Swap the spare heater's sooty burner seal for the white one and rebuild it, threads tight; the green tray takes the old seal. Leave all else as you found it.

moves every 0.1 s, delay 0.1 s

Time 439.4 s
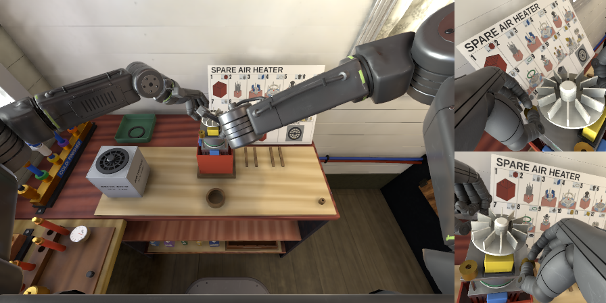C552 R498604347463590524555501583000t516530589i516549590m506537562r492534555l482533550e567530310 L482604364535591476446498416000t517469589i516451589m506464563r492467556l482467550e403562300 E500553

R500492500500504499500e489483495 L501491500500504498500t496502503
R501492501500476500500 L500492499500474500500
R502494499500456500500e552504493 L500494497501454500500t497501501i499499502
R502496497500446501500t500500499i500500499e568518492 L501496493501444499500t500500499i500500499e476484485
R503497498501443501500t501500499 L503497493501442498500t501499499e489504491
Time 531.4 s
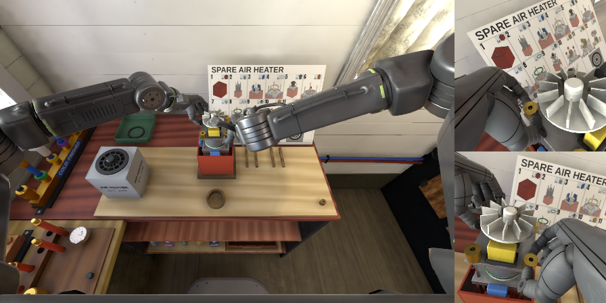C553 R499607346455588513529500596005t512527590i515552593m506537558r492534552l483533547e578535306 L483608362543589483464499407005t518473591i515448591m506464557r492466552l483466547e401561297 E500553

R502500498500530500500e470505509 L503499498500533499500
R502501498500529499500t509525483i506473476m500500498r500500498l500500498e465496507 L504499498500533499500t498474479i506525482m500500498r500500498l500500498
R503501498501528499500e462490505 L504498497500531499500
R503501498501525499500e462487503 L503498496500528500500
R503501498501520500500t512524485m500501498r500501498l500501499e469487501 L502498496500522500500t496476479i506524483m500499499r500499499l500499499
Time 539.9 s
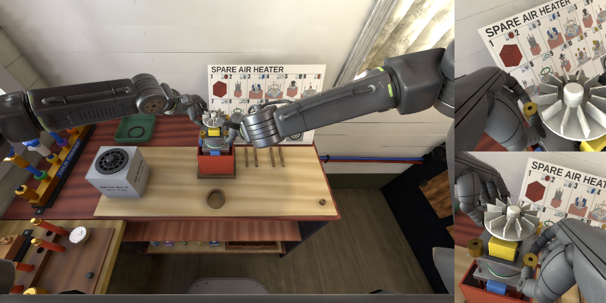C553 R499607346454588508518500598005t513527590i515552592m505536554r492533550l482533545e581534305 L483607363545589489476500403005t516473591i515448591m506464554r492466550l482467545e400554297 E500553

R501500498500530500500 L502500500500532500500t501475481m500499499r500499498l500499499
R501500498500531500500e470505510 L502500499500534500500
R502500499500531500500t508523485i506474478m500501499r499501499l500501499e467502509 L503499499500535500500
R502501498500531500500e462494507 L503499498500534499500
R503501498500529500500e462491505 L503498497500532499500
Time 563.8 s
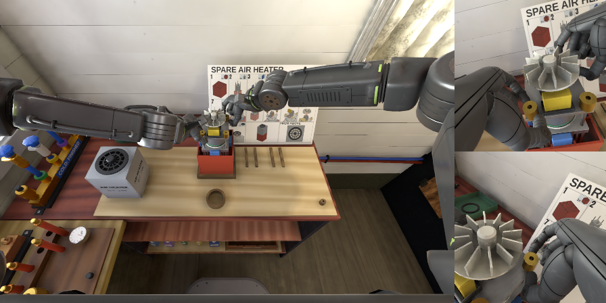C553 R499608363458589482462501593012t509523589i515558593m505537556r492534550l482534545e583542306 L483607346545588514530500405013t519478591i514442591m505463556r492466550l482466545e402540298 E500553

R501499499500458502500t504499501m500500505 L502500498500463500500m500500504l500501502
R500499498500455502500r500500502 L502500498500461501500t498500500m500501504l500501502e552483523
R499498497500462502500r500500502l500500501 L501499498501467501500r500500502e551472518
L500498498501479501500t499500500r500500502l500500501
Rr500500502l500500501 Lm500500501l500500501
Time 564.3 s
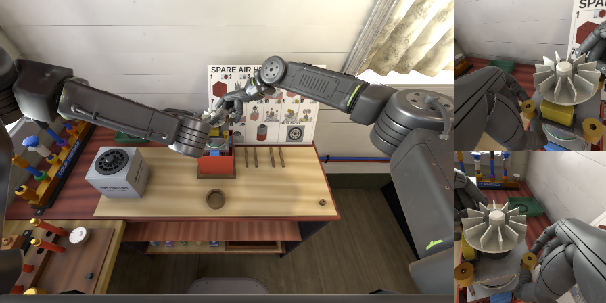C553 R499608362473588462419501559012t514522590i515557592m505536562r492534554l482533549e577559308 L483608346533588533572499430012t514478591i514443591m505464562r492466554l482468548e417537305 E500553

hold
R500500499500499500500l501500501 Ll500500501
R500500499
R500500499
Rt501503500i500496500 Lt500497500i500503500
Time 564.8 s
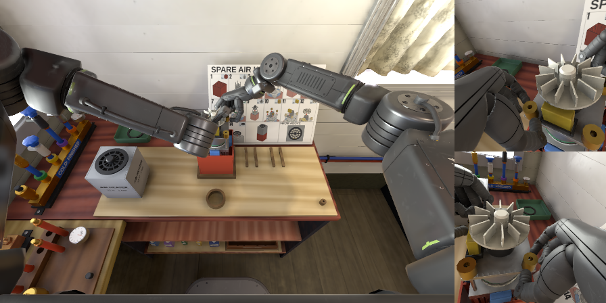C553 R499607362475588460416501555012t514522590i515557592m505536562r492534555l482533550e575561309 L482607346531588535575500434012t514478590i514443591m505464562r492466556l482468549e422534307 E500553

Rt501505500i500495500 L500499500t500495500i500504500
R500499499i501495500 Li500504500
R500499499501501500500i500494500 Li500505500
Rt500498500i500499499 L500500499500501500500t500499500i500501500
Rt501509495i502489493m500500499r500500499l500500499 Lt501491496i502510495m500500499r500500499l501499499
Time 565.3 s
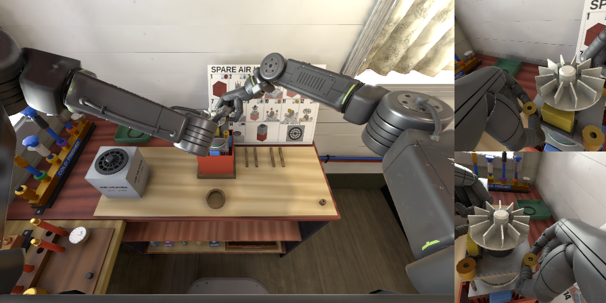C553 R499607362475588461416500555006t515526591i515552593m505536562r492534555l482533550e575561309 L482607346531588535575500434006t514474591i515447592m505464562r492466556l482468550e422534306 E500553

R501500499500503500500t503520488i505480485m500500497r500500497l500500498 L500500499500503500500t503481488i504518487m500500497r500500497l501499498
R501500499500511500500t504526483i506476480 L500499499500510500500t504475482i506524481e492496496
R502499499500519500500m500500497l500500498 L500499500500517500500t504476483m500500497l500500498
R502500499500527500500t504526482i506474479m500500497r500500498l501500498 L500499500500524500500t504474482i506525481m500500497r500500498l500500498
R502500499500532500500r500500498 L501499500500528500500t503474481r500500498e467511487
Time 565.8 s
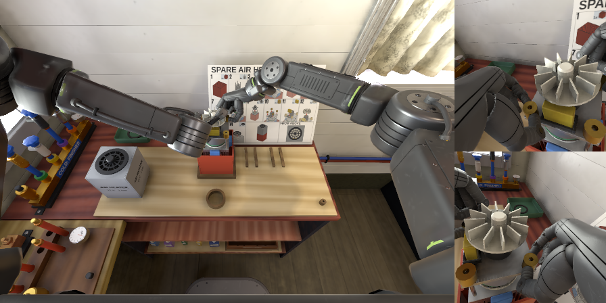C553 R499607363470589464424501565005t513527590i515552592m505537559r492534552l482533548e578560308 L482607347535588531567500425004t516473591i515448591m505464559r492466553l482467547e419533306 E500553

R502500499500534500500m500500497r500500498l500500498 L501499501500530500500m500500497r500500498l501499498e460518484
R502501500500535500500t507525483i506473477r500500498l500500498 L501499501501531500500t501475480r500500498
R502501499500534501500 L501499501501530500500
R503501499500533501500t510524485m500500498r500500498l500501498 L502499500501530500500t499475479m500500498r500500498l500500498
R504501498500529501500 L503499500500527500500
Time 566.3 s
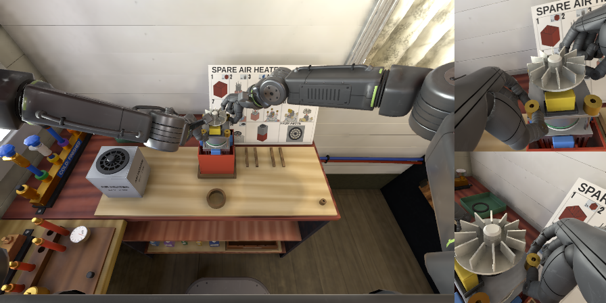C553 R499607363458589482461501592003t507529588i516553593m505537555r492534550l482533545e584546307 L483607347544588515532500405004t521472592i515448591m505464556r492466550l483466545e407537300 E500553

R504501499501525501500 L503499499500524499500
R504501501501517501500t513523486m500501499r500501499l500501499 L503499499500516499500t497476479i506525482m500499499r499499499l500499499
hold
R504501502500505500500
Lt495477480i506525483m500499499r500499499
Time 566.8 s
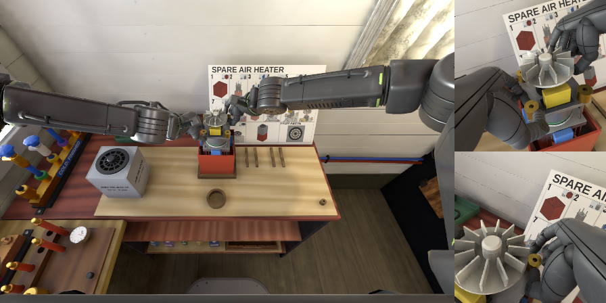C553 R499607363453588493486500599003t506529587i516551593m505537553r492535548l482535543e584541306 L483607347547588504507501400004t522471591i515448591m505463553r491466548l482465543e401537296 E500553

Rt515524486r499501499
Rt514523486i505475477 Lt496477481i505524484
R503501501t508512495i502486491 L501499498t497488492i502513494
R502501501t499500500i499500500r501499501 L501500498499500500500t500500499i500501500m500501501
R502501501500500500500t500499500i500501500 L500500498499499500500t500501500i500499500r500501500
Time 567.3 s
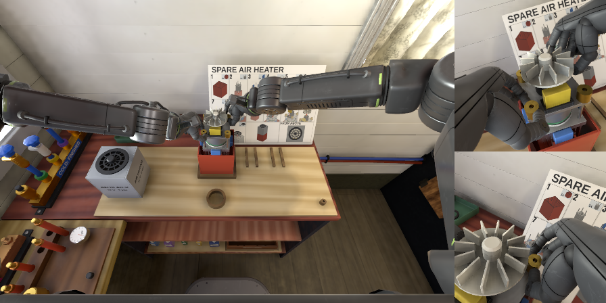C553 R499607362453588493487500599003t505529588i515551593m505538553r491536547l482535543e583541306 L483607347547588504507501400004t522472592i515448591m505462553r492465548l482465543e401537296 E500553

R503502501500499500500t501498500i501502500 L500500498499498500500t500502500i500498500
R502501500500491500500t500497500i501502499 L501499498499491500500t500502500i500498500
R501500499500480499500t500496500i501503499e496496501 L501499498500483500500t500504500i500497500
R500499500501471499500t504496502i500505499m500499504r499500503l500499503e501512501 L500499497500474500500t497506499i500496500m500500503r500500503l500502502
R499498501501466500500t506497502i499503499m500499506e506540501 L500500498500470500500t495504499m500500505r500501503l500502505
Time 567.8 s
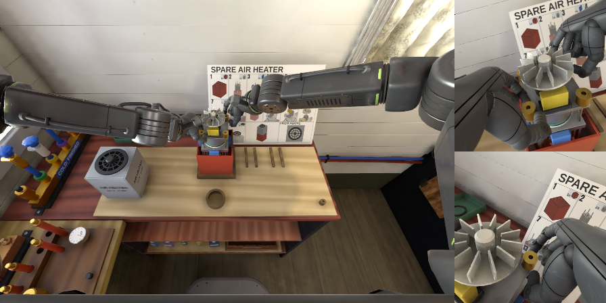C553 R499608362456589487475501597009t505525588i516555593m505538553r492535548l482535543e582541306 L483607346546588508518500402009t522475592i515444591m505463554r492466548l482465543e401537296 E500553

R499498502501464501500t507498502m500499506r499499503l501498503 L501500498500467500500t494502499i499500500m500501506r500500506e528503519
R501499500500461501500m500500505r500500502l500499504 L502500499500466500500m500500505r500500504l500500502
R501498499500460502500t503499501 L502499498500465501500t497500500m500500504r500500503l500500501e538500521
R499498497500467503500m500500502r500500502l500500503 L501499498500472501500r500500502l500500501
Ll501501502e522497510
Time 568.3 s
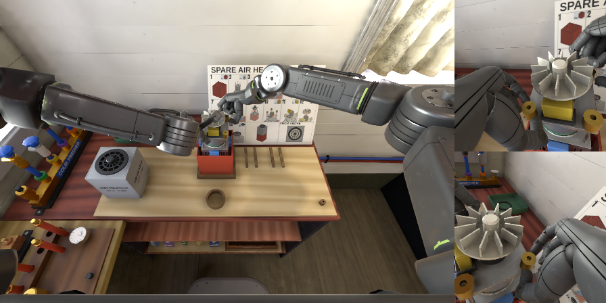C553 R499608363468589467431502573012t513522590i515557592m505536561r492534552l482533549e581556307 L482608346538588528560499420012t515478591i514443591m505463561r492466554l482467547e410539303 E500553

Rt501500500i499499500m500500501r500500502 Ll500500501
Rr500500502 Lr500500501l500500502
R500499498500499500500 L500499498501499500500
hold
L500500499
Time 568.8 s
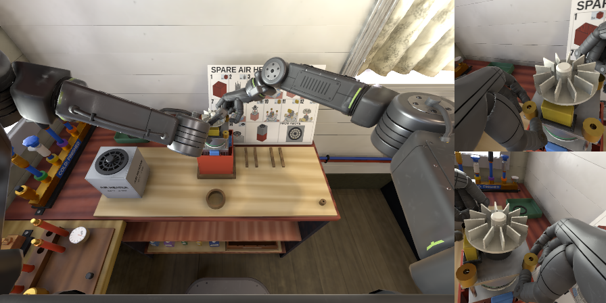C553 R499607362470588463423500563012t514522590i514557592m505536562r492534555l482533550e578560308 L482607346534588532568500427012t515478591i514443591m505463562r492466555l482467550e416538305 E500553

L500500499500500500500
hold
Rt500501500i500498500 Lt500499500
Rt501505500i501495500 Lt500495500i501505501
Ri501495500 L499499500500501500500
R500499499500501499500t500504500i501495500 Li501505500
Ri500500499 Li500500499
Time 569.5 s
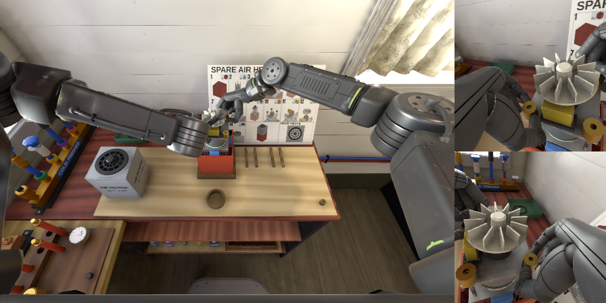C553 R499608362470588463423500563007t515525590i515553592m505536562r492534555l482533550e578560308 L482607346534588532568500426007t515474591i515447592m505463562r492466556l482467550e416538305 E500553

Rt500505497i501492495 L500500499500501500500t500501499i500503499
R500500499501501500500t502516491i503482489m500500498r500500498l500500498 Lt501489494i502513493m500500499r500500498l501500498
R500500499501507500500t504524484i506475481m500500497l501500498 L500500499500506500500t503479487i505522485m500500497
R501499499501514500500t504525483i506475480r500500497 L501499499500512500500t503475483i506524481r500500497
R501499498500522500500t504527482i506474479m500500497l501501498 L501499499500519500500m500500497l501500498
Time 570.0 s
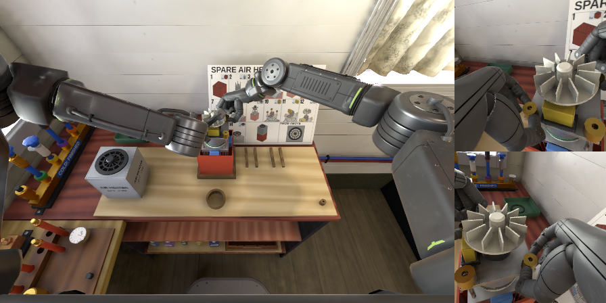C553 R499608362469588465425500567005t514526590i516552592m505536560r492534553l482533548e579560307 L482608347536588530565500424005t515474590i515448591m505463560r492466554l482467549e415538305 E500553

R502500499500526500500m500500497r500500498 L501499500500523500500t503474482i506526480m500500497r500500498e479495488
R502500499500529500500r500500498l500500498 L501499500500526500500r500500498l500500498
R502501499500530500500i506473477m500500497r500500498l500500498 L501499501500527500500t501475481m500500497r500500498l500500498
R503501500500530501500 L502499501500527500500t500475480r500500498
R503501499500530501500t509525483i506473476m500500498r500500498l500500498 L502499501500526500500e483496488
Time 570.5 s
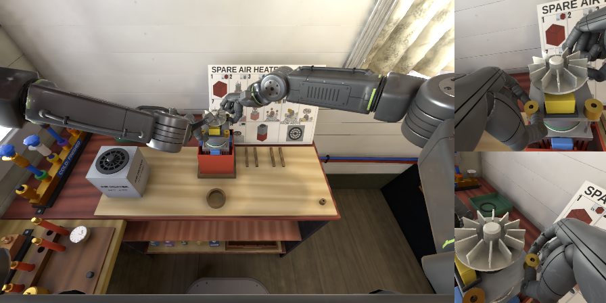C553 R499607363459589478454501589004t509528589i516553593m505537556r492534550l482534545e585551307 L482607347543589517537500407004t519472592i515448591m505463556r492467551l482467546e408537301 E500553

R503501499500527501500 L503499500500525500500t498476480i506525481m500500498r500500498l500499498
R503501499500525500500t511524485m500501498r500501498l500501498 L503499499500522499500e485504490
R503501501501518500500 L503499500500517499500t497477481i506524483m500499498r500499498
R503501501501511500500 Lt496477481l500499499
Li505524484
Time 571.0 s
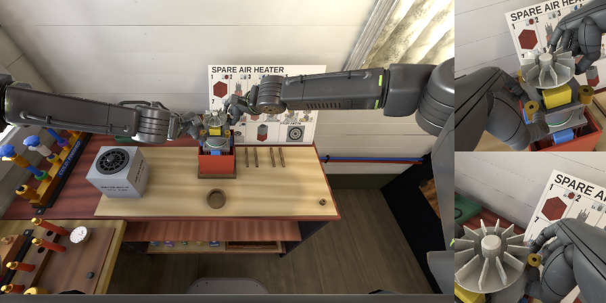C553 R499607363454589493485500599003t506529588i516552593m506537553r492535548l482534543e584544306 L483608347546588504509500400004t521472592i515448591m505463553r492466548l482466544e402537297 E500553

R504501502500503500500t514523486r499501499 L502499498t495478482r499499499
Li505523484l500499499
hold
Rt510516492i502479484 Lt497484490i503517491
R503501501t503504499i500495498 L501499498t499496498i501505499l500501500
R502501501500500500500t500499500i500501500 L500499498499499500500t500501500i500499500
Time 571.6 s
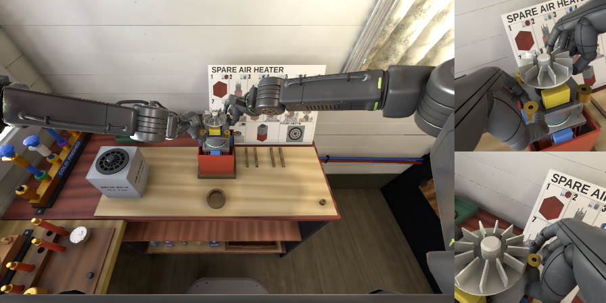C553 R499607363454588494488500599003t507529588i517551593m506537553r491535547l482535543e584544306 L483607347547588503506501400004t521472592i515448592m505462553r491465547l482465543e401538296 E500553

R503500501500499500500t499499500i499503500 L499499498499498500500t501502500l500501501
R502500500500494500500t499498500i500503500 L499500498500494500500t501502499i499498499
R501500499500484500500t499497500i500503500 L500499498500485500500t500503500i499498500
R500500500500474499500t500496500i500505499r500499501 L500500498500476500500t498506500i499495500m500501502r500500501l501500501
R499499501501467500500t504497502i499503499m500499504r500500501l501498502e498520503 L500499498500469500500t496505500m500501505r501502503l501500503
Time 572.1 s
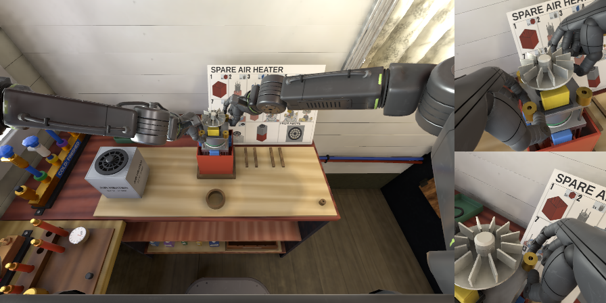C553 R499608362455589489478501597008t506526588i517555594m506537553r491535547l482535543e584543306 L482607346546588507515500401009t521475591i515446592m505462553r491465547l481466543e400538296 E500553

R499497502501463501500t506497502i498501499m500499506r500499505l500499504 L501500498500466500500t495502499m500502506r500501505l501501503
R500498501500460501500t506498502m500499506e495557503 L502500498501464500500t496500499i500501500m500501506l501502503e531504521
R500499499500457501500t505499501i499499499m500500505l500500502 L502500498500462500500t497499499i500501500m500500505r500500502l500501504e539498522
R500499498500456502500t502500500r500500502l500500501 L502500498500462501500r500500502e551479522
R500499497500466502500t501500500m500500502r500500502l500500501 L501498498500471501500e546475516
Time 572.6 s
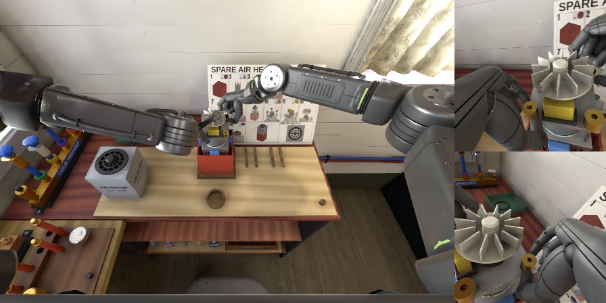C553 R499608363468589468432502574012t513522590i515557592m506536560r491534552l482533547e581556307 L482607347538588527560499420012t515478590i514443592m505464561r492466552l482467548e409540302 E500553

R499498497500479502500t501500500 L500498498501482501500r500500502
Rm500500501r500500502l501500501 Lr500500502
Rl501500501
Rl500500501
Rr500500501l500500501
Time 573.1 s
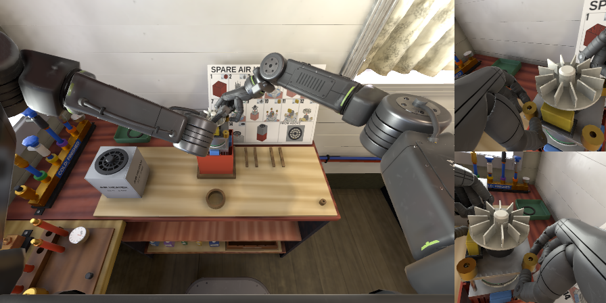C553 R499607362475588460416501555012t514522590i515557592m505536562r491534554l482533548e574562309 L482607347531588535575500434012t515478590i514443592m505464562r492466555l482467550e421534306 E500553

Rt500505500i500495500l500499502 Lt500495500i501505500
Le503494500
Ri500495500 Li501505500
Rt500501500 Lt500499500i500505500
R500500499500501500500t501506496i502491495m500500499r500500499l501501499 Lt500494497i501508496m500500499r500500499
Rt502516490i504483488m500500498r500500497l501500498 L500500499500501500500t502484491i504517489m500500498r500500498l501500498
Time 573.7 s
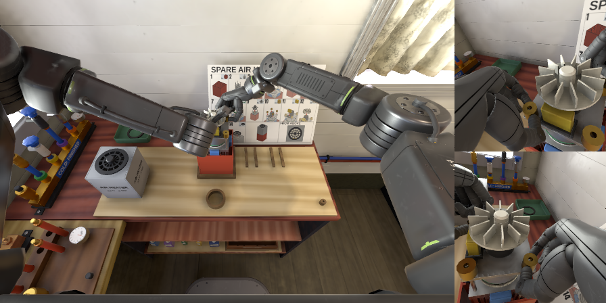C553 R499607362475588460416501555006t514526591i515553592m506536562r491534555l482532550e574562309 L482607347531588535575500434006t515474591i515447592m505464562r492466555l482467550e422533306 E500553

R500499498500505500500t504524484i506477481m500500497 L500500499500505500500t504476484i506523481m500500497
R501499498501513500500i505478483m500500497l501500498 L500499499500512500500m500500497r500500497
R501499498501522500500t504525484i506476482m500500497r500500498l501500498 L500499499500519500500t504474483i506524481m500500497l501500498e482496492
R501499499501529500500i506476481m500500497r500500498 L500499499500525500500m500500497r500500498e474503489
R501500499500533500500i506475480r500500498l500500498 L501499500500529500500r500500498l500500498e465511486
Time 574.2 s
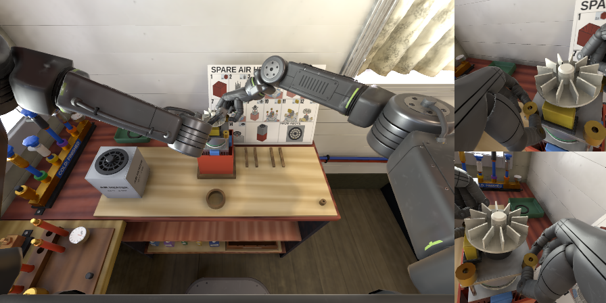C553 R499607363471589464423501564005t513527590i515552592m506536558r491534552l483533547e578561308 L482607347535588532568500426005t516473591i515448592m506464558r492467552l483467547e419532305 E500553

R501501499500534500500i506475479m500500497r500500498l500500498 L501499500500531500500i506525480m500500497r500500498l500500498e461522484
R502501499500534501500 L501499501500531500500
R502501499500534501500t510524485m500500498r500500498l500501498 L501499501500530500500t499476481i506525481m500500498r500500498l500499498
R503501499500532501500 L502499501500529500500
R503501499500529501500t512523487i505475478m500501498r500501498 L502499500500527499500t497477481i506524483m500499498r500499498
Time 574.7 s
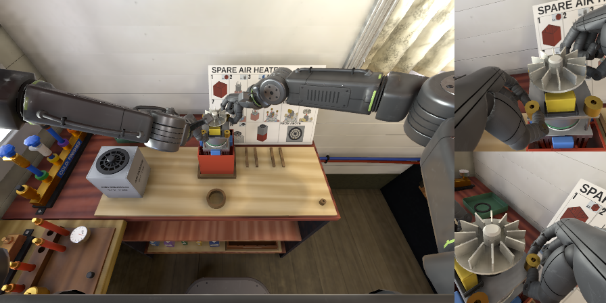C553 R499607363458589481460501592003t507528588i516552593m506536555r492534550l482533545e585548306 L483608347544589515533500406004t521472592i515448591m506464555r492467550l482467545e406537300 E500553

R503501500501523501500 L502499500500521499500
R503500501501515500500 L502499499500513499500
R504500501
L502498498500503500500t494478481i505523484r500499499l500499499
Rt514523487i505476478r500501499l500501499 Lt494478482i505522485
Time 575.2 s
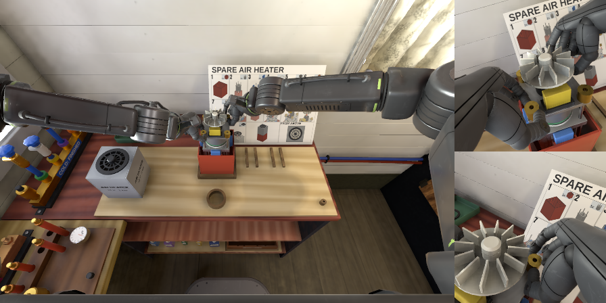C553 R499607363454588493487500599003t507529588i516551593m506537553r492535548l482534544e585545306 L483608347547588504508500400004t522472592i515449591m506463553r492466548l482466544e401537296 E500553

Lt494479482
Rt511519490i503478482 Lt496482487i504519489
Rt504508497i501491495 L501499498t497493496i501508497
R503500501t498500499i500501500r500499501l500499501 Lt500501500i500501500
R503500501500499500500t498499499i500502500 L501499498499499499500i500499500
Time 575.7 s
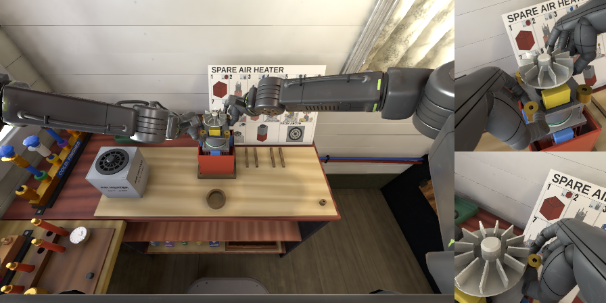C553 R498607362454588494487500599003t509528589i517551593m506537553r492536547l482535543e585545306 L483608347546589504507501400004t522472592i515448592m506463553r492465547l482465543e401537296 E500553

R503500501500496500500t497498499i499503500 L501499498500496500500t501502499i500498499
R502501500500487500500t498498500e495490501 L500499498500487500500t501502499i500498499
R501500500500477500500t499495500i499505499m500500501e494493502 L500500498500478500500t500506500i500495500m500500501r500501501l500501501
R500499501500468500500t504496501i499504499m500499505r500500502l500500502e498514502 L500500498500471500500t496505500i499494500m500501505
R499498501501464500500t506498502i499503499m500498506r500499505l501499503 L501500498500467500500t494503499i499496500m500502506r500501505l500501504
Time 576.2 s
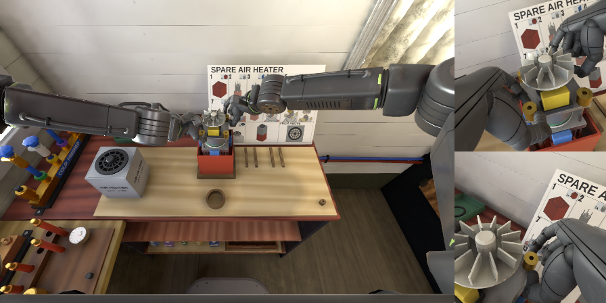C553 R499608363455589488476501597009t506525588i516555593m506537553r492534548l482534544e583543306 L482607346546588508517500402009t522476591i515445591m506463553r492465547l482465543e401538297 E500553

R499498501501461501500t507499502m500499506e496554502 L502499498500465500500t494500499i500501500m500501506l500501503
R500498499500458501500i499500499m500500505l501499504 L502500498500463500500i500502500m500500505e535500521
R500499498500457502500r500500502l500500503 L501500498500462500500r499499503l501501503e544491521
R500499497500466502500t501500500r500500502 L501500498501471501500t499500500r499499503e539486516
R499498497500479502500t501500500m500501501 L500498498501482501500t499500500m500499501
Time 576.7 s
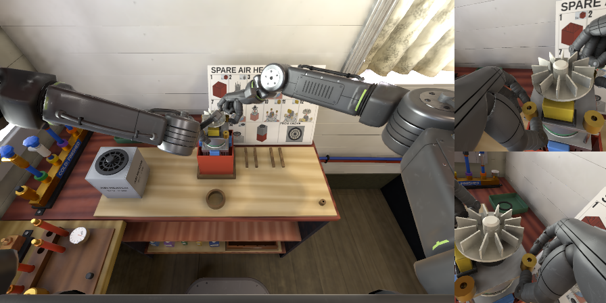C553 R499608363468589467430502572012t513522590i515557591m506536561r492533553l482532549e580559307 L482608347538588528561499421012t515478590i514443591m506464561r492466552l482467547e413539304 E500553

Rr500500501l500500501 Lr500500502l500500501
Ll500500501
Rr500500501 Ll500500501
hold
R500500499t500504500i500496500 Lt500496500i501504500
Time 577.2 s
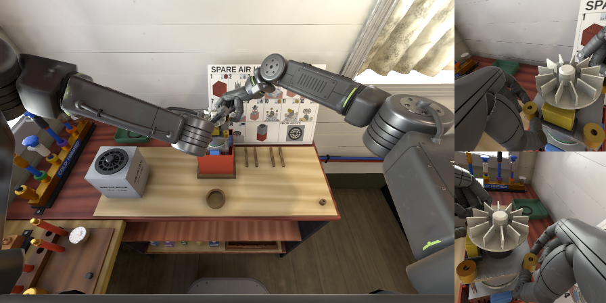C553 R499607362473588461418501558013t514522590i514557591m506537562r492533555l482533550e576562308 L482607347532588534573500432013t515478590i514443591m506463562r491466555l482467550e419536306 E500553

Rt500505500 Lt500495500i501505500e502496500
Ri500495500
Ri500495500 L501500499i500505500
Rt500497500 L500500499500501500500t500501499i500502499
R500499499500501500500t501506497i502493496r500500499l500500499 Lt501489494i502513493m500500499r500500498l500500499
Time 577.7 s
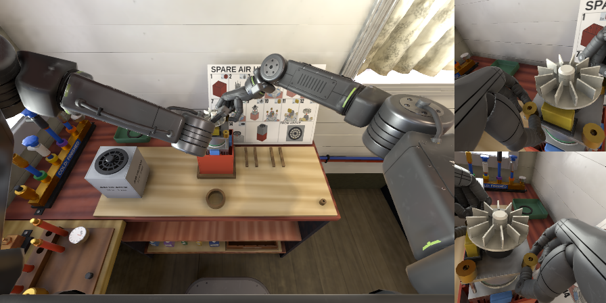C553 R499607363473588461418501558006t514526591i515553592m506537562r492533556l482533550e575562308 L482607347532588534573500431006t514474591i515448592m506463562r491466555l482467550e420534306 E500553

R501499498500505500500t503517490i504484489m500500497r500500498l501500498 L500500499500504500500t503479487i505520485m500500497l501500498e498497499
R501499498501512500500t504526483i506477481r500500497 L501499499500511500500t504475483i506523481r500500497e492496496
R502499498501520500500l501500498 L501499499500518500500m500500497l501500498
R502499499501527500500t505527482i506475480m500500497r500500498l501500498 L501499500500524500500t503474482i506525481m500500497r500500498l501500498
R502500499500531500500r500500498 L501499500500527500500r500500498e471507487
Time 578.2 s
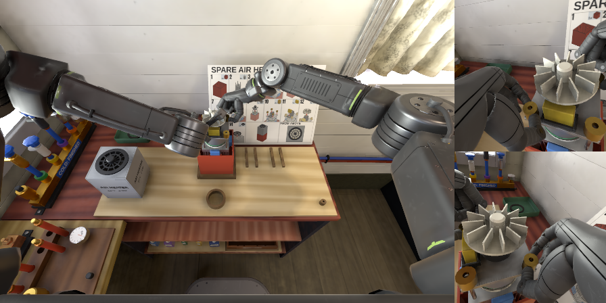C553 R499608363469589466427501569005t512526590i515552592m506537559r492533553l483533548e579561308 L483608347536588530563500423005t516473590i515448591m506463559r492466553l483467547e418534305 E500553

R502500499500533500500i506474478m500500497r500500498l500500498 L501499500500529500500m500500497r500500498l500500498e467515485
R502501499500533501500m500500497r500500498l500500498 L502499501500529500500t501475480i506525480r500500498l500500498
R502501499500532501500 L502499501500529500500
R503501499500531501500t510524484i505473476m500500498r500500498l500500498 L503499500500528500500i506525481m500500498r500500498l500499498
R503501499500528501500e498485500 L503499500500526499500
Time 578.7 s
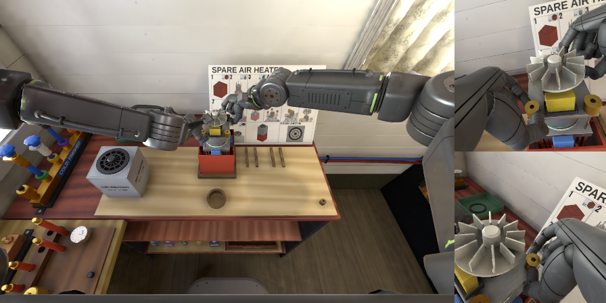C553 R499607363457589483464501593004t507529588i516553593m506537555r492533550l483533545e586550306 L483608347544589514530500404004t521472591i515448591m506463555r492466550l483467545e406537300 E500553

R504501500501523501500t513523486m500501498r499501498l500501499 L503499499501522499500
R503500501501515500500 L503499499t496476480i506524483m500499499r500499499l500499499
hold
hold
Rt514523486i505475476r500501499l500501499 L502499498499502500500
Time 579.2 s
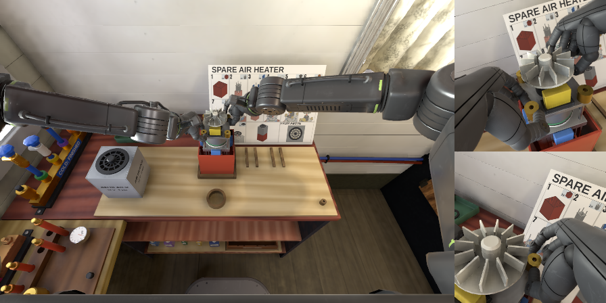C553 R499607363454588493486500599003t506529588i517552593m506538553r491534548l482534544e585546306 L483607347547588505508501400004t522472591i515448590m506462553r492465548l482466543e402537296 E500553

Lt494477481i505524484r500499499l500499500
L502499498i505523484
Lt494478481
Rt513520489i504477480r500501500 Lt495480484i504521487
Rt507509497i501489494 Lt497491495i502510496
R503500501t500499500i500501500r500499500 L500500498t501500500i500501500
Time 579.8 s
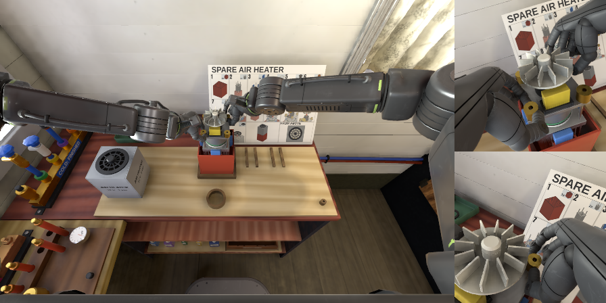C553 R499607363454588494487500599003t506529588i517551593m506538553r492535547l482535543e585546306 L483607347546588504507501400005t521472592i515448591m506462553r492464547l482465543e401536296 E500553

R503500501500500500500r500499500 L500500498499499500500t501501500i500499500
R503500501500498500500t499498500i500503500 L499499498499496500500t501502500i499498500
R501501499500488500500t499498500i500503500 L500499498500489500500t500502500i499497500
R500500499500478500500t499495500i499505499 L500499498500480500500t499505499i499495499r500500501
R499499500500469500500t503496501i498504499m500499504r500499502l501498502 L500500497500472500500t497505499i500495500m500501504r500500503l500501503
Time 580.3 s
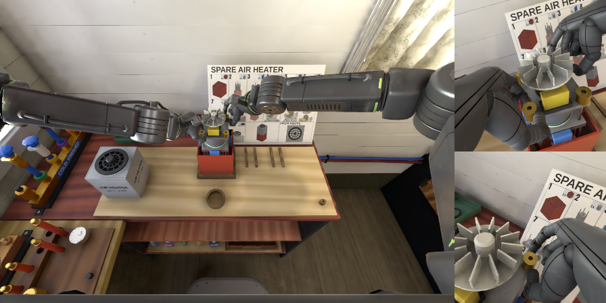C553 R499608363454588490480501598007t506526588i517555593m506538553r492534547l482535543e584546305 L482607346546588506513500401008t521475592i515446591m506462553r492464547l482465543e401537296 E500553

R500498502501465500500t506497502i498502499m500500505r500499505l500499504 L501499498500468500500t495504499m500502506r500501503
R499498502501462501500t507498502m500500505 L502500498501466500500t495501500i500500501m500501506r500502505l500501503
R500498500500460501500i499499499m500500505l500500502 L502499498501465500500m500500505r500501504l501502503e531506520
R499499499500460502500m500499504r500500502l500500503 L501499498501465500500t498499500m500500504r500501504l501502503e536500520
R499498497500469502500t501500500m500499504r500500502 L500499498500474500500r500500502l500501503
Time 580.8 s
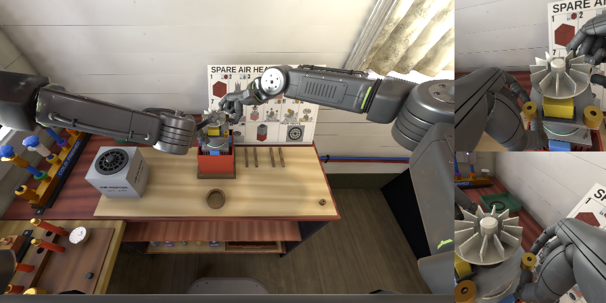C553 R499608363466589470437502577013t513522590i515557592m506537559r492533552l482533547e582554306 L482607347539588526555500416013t515479591i514443592m506463560r492466553l482467547e408540302 E500553

Rt501500500 L500499498500485501500r500500502
Rr500500502 Ll500500501
Rl501500501
L500499499500499500500
hold
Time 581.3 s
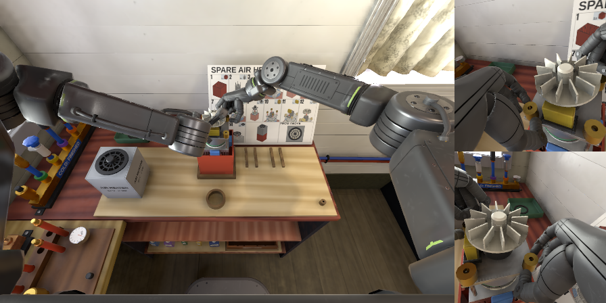C553 R499608362471588463422500562012t514522590i514557591m506537562r492533555l482533549e577560308 L482607347534588532569500428012t515478591i514443592m506464562r492466555l482468550e416540306 E500553

hold
R500496499 L501497499e503493500
R500493499 L501493499e502487499
R500489499500504500500 L501489499500503500500e501483497
R501487499500509500500 L500487499500506500500e496481494
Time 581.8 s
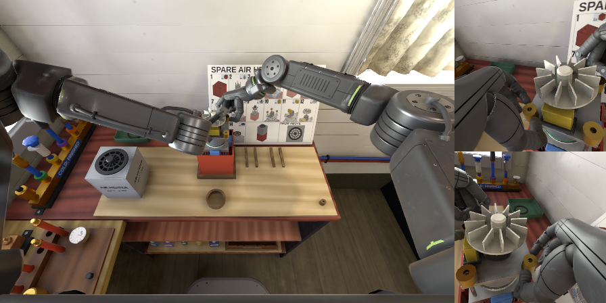C553 R499606362471588463422500562012t514522590i514557591m506537562r492533555l482533550e578560308 L483606347534588532569500428012t515478591i514443592m506464562r492466555l482468550e417538305 E500553

R501488498500514500500 L499488499500510500500
R500490498500517500500 L499491499500511500500
R500494498500513500500 L499494499500509500500
hold
hold
